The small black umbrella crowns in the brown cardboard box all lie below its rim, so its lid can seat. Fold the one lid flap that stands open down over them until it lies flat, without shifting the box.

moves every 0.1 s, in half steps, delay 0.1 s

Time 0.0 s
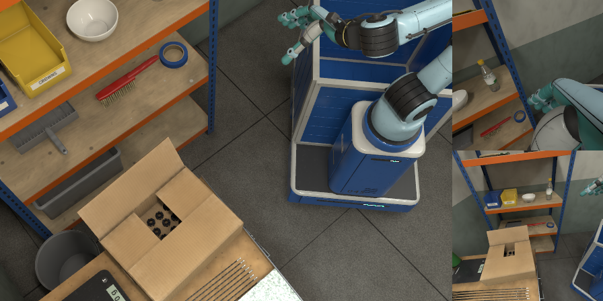C564 R539762462428569494501510600114t518487647i525624648m505625649r485625645l467623622e678736487

hold
Rt508504502i500504499m500501500
Rt544531501i502518492m500511498r500505499l500501500
Rt569567484i504534480m500527495r498514495l497505497
Rt561597460i506540471m500541486r496535482l492511492
Rt513604444i505529476m501543476r495535480l488519484
Rt479576455m501524484r496529479l489519482
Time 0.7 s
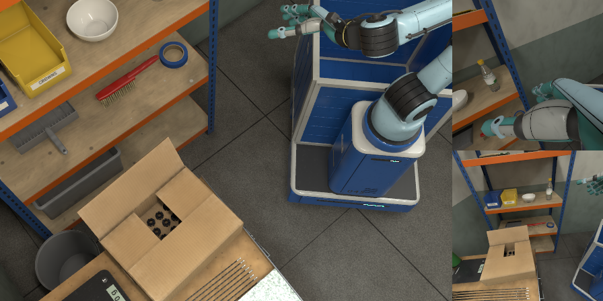C564 R539762462428569494501510600087t588548634i529654632m505652644r483641639l464627620e678736487

Rt477536479i501506493m500512489r498511491l493512489
Ri499500500m500504496l497506494
Rt497490509i492472522m499475516r500486511l499501499
Rt490473515i489433532m499411518r503438523l503472517
Rt477457513i491404525m501380478r507392495l513424512
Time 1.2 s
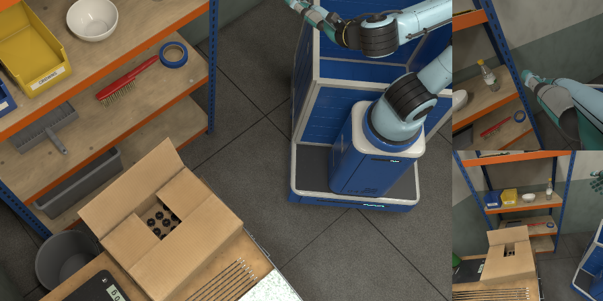C564 R539762462428569494501510600031t571619593i529661626m505674629r480666623l453643606e678736487

Rt464448499i497419506m503408448r508399449l519407476
Rt468458491i500457496m503461451r505442440l514435449
Rt478475492i501487497m501493480r502486463l510477455
Rt491490497i500498499m500498492
Rt496498496m500499494r500501494l501500495
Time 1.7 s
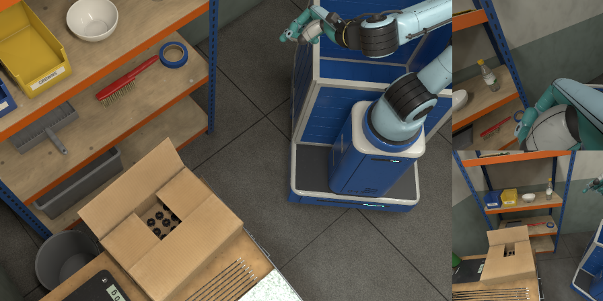C564 R539762462428569494501510600000t532556601i520560649m507553595r488547584l472546576e678736487

R492502498503494501500t498498498i500498499
R481506490506484503500t497498497i500499500
R462510483513474506500
R448514474517464509500
R434518469519460510500
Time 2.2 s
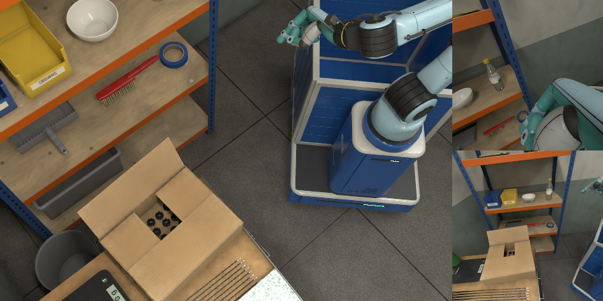C564 R537762461428569491495507600000t526553596i520557648m507552589r488548578l473546572e678736487

R426522464520456511500
R420526461520454511500
R419528459520454511500
R419528459520454511500
R417528460521454513500
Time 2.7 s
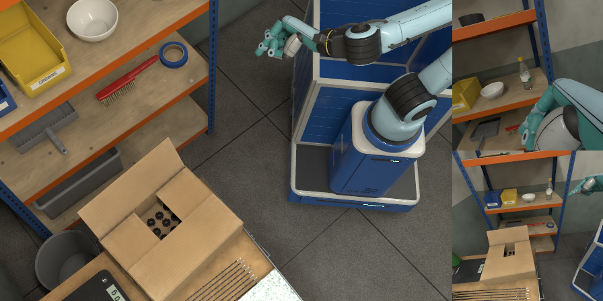C564 R522767454428566480467493594000t525553595i521557648m507552589r488548578l473546572e675737483

R417530460521454513500
R417532460520454511500
R417532460520454511500
R417532460520454511500
R417532460520454511500
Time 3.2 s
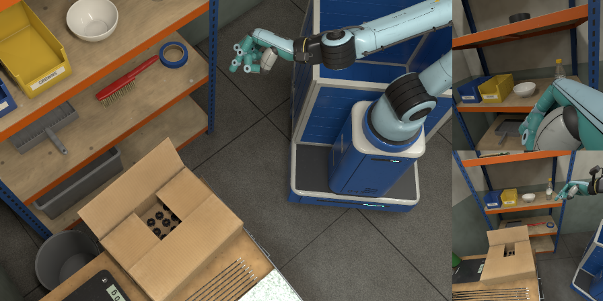C564 R506773445432566468441477577000t525553595i521557648m507552589r488548578l473546572e668736478

R417534460520454511500
R417534460519454512500
R417534460519454512500
R417538460519454512500
R417538460520454511500
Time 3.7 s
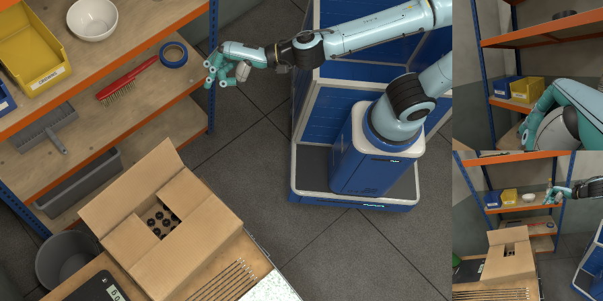C564 R490779437439567457423463552000t525553595i521557648m507552589r488548578l473546572e654737473

R417538460520454511500
R415538461520454511500
R417538460519454512500e395546489
R417538460519456512500e389548492
R417540460519456512500e386548494
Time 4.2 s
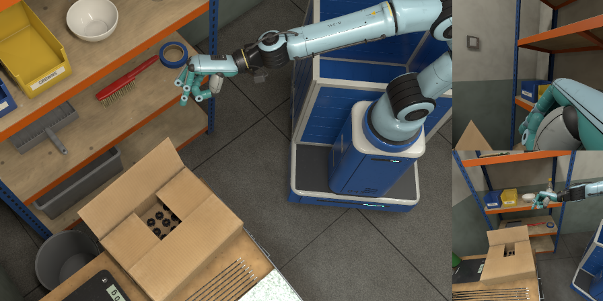C564 R474787428449570449414452520000t525553595i521557648m507552589r488548578l473546572e635742470

R417540460520454511500e381544494
R417542460520454511500e375542496
R419542459520454511500
R419544459519454512500
R419546459519454512500
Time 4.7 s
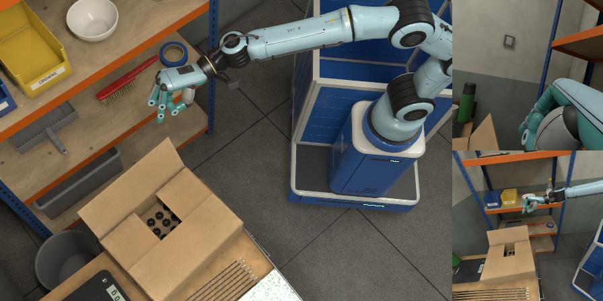C564 R459795420460574446417446487000t525553595i521557648m507552589r488548578l473546572e611750468

R418546457518454511500
R420548458519456510500
R423546459519456510500
R428546463520456511500
R438542469518458511500
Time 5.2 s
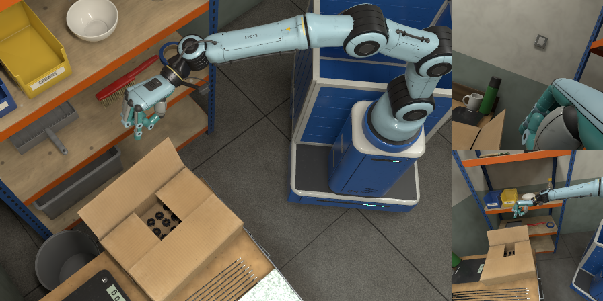C564 R444804412472579446430445455000t525553595i521557648m507552589r488548578l473546572e586760467

R450536473517462509500
R467526482510472506500
R481514490
hold
hold
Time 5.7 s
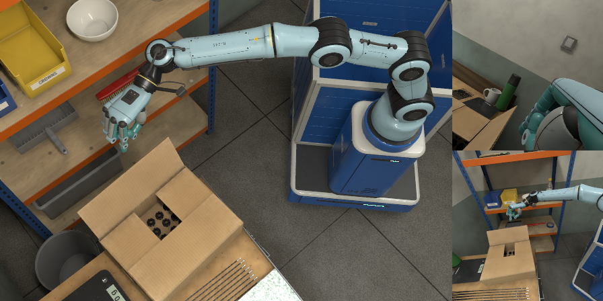C564 R435811407480584449445447435000t525553595i521557648m507552589r488548578l473546572e568770466

hold
R500504500
R502520496e503512498
R504542495
R507568492501500502500
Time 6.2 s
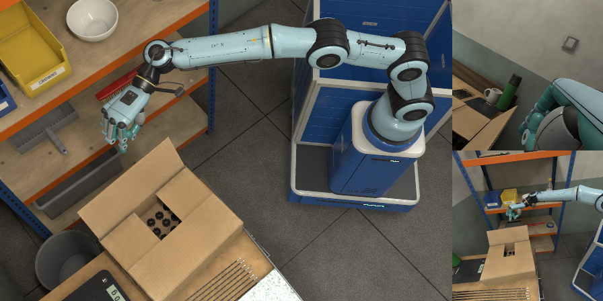C564 R435812407480584449446447435000t525553595i521557648m507552589r488548578l473546572e567771466

R509586492
R510590490
R512584489
R518556483
R524528477
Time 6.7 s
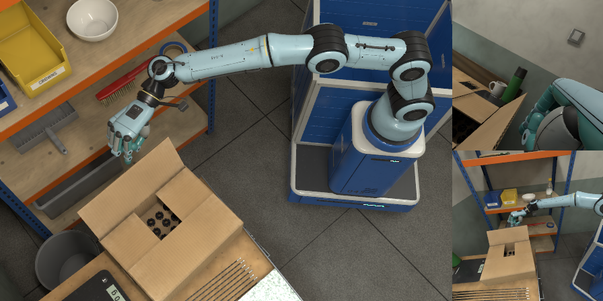C564 R436828405480584449446447434000t525553595i521557648m507552589r488548578l473546572e567776465

R531500470
R537482465
R546468455e544472484
R556462445i500501500e554468481
R564468435
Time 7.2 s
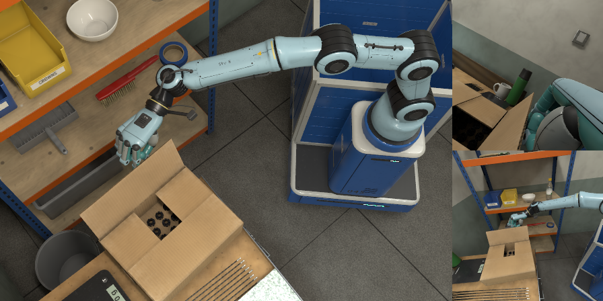C564 R443827398479584449446447434000t525553595i520557648m507552589r488548578l473546572e572773463

R571476431
R575494427
R575512427i500502501
R574530428
R569548435
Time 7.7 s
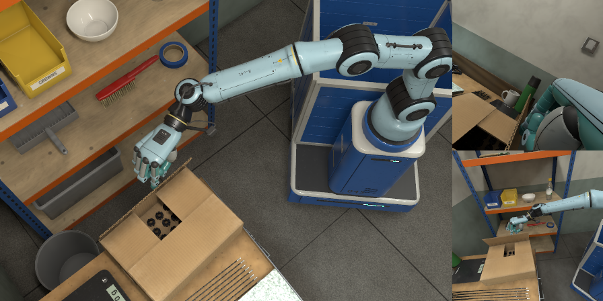C564 R457825385479584449446447434000t525552595i521555648m507552589r488548578l473546572e583767458

R559562443
R547574454e525524483
R536574466
R525570476
R515554487
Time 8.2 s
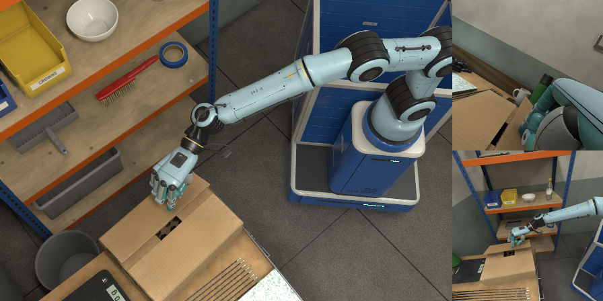C564 R467837375479584449446447434000t525553595i521556648m507552589r488548578l473546572e590769455

R509544492
R505530497
R502522499
R500516500
R500514500
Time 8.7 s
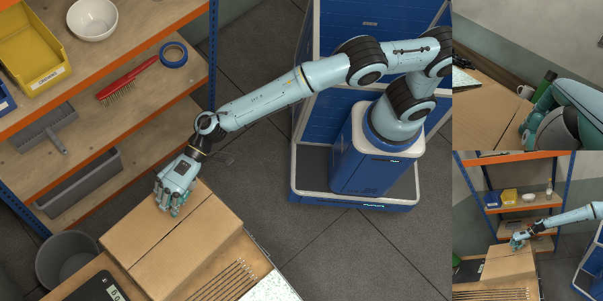C564 R469845373479584449446447434000t525553595i521556648m507552589r488548578l473546572e589772454

R500510500
Ri499501500
hold
hold
R503484501i499502501
R504462502i499503501
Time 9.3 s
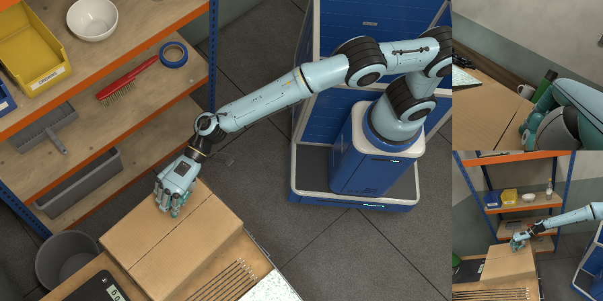C564 R469846373479584449446447434000t525553595i521556648m507552589r488548578l473546572e589773454

R510432506i499502501
R518408511i499500500e537456511
R533396518i500499500
R546390524
R556400530
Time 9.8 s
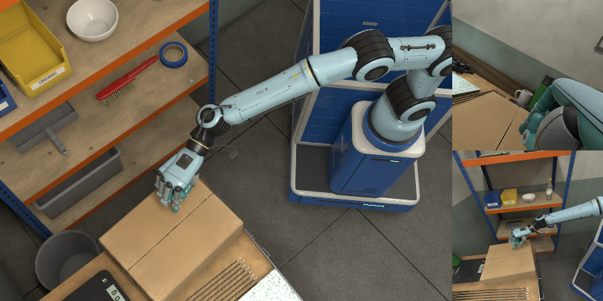C564 R471834374479584449446447434000t525553595i520557648m507552589r488548578l473546572e594766455

R560410532
R557430532
R548448528
R533468518i500499500
hold
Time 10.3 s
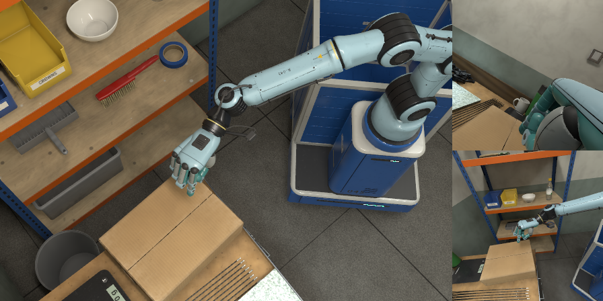C564 R482817380479583449446447435000t525553595i520558648m507552589r488548578l473546572e607756460

R506494503
hold
hold
hold
hold
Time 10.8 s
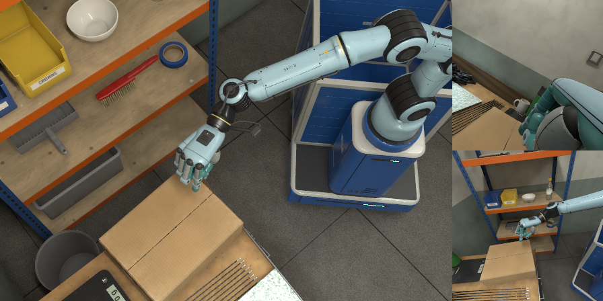C564 R484815382479584449446447434000t525553595i521556648m507552589r488548578l473546572e609754461

hold
hold
hold
hold
hold
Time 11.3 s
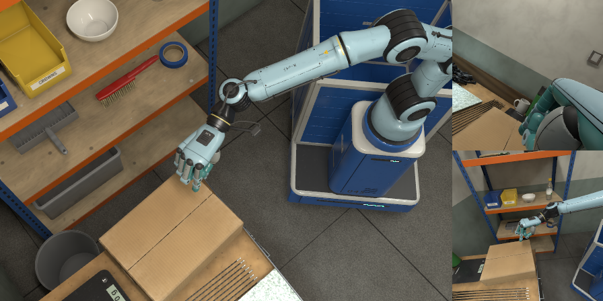C564 R484815382480584449446447434000t525553595i521556648m507552589r488548578l473546572e609754461

hold
hold
hold
hold
hold
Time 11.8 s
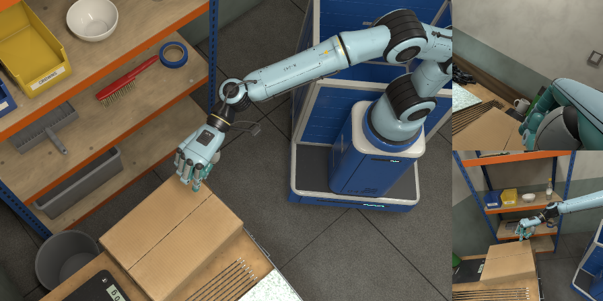C564 R484815382480584449446447434000t525553595i521556648m507552589r488548578l473546572e609754461

done
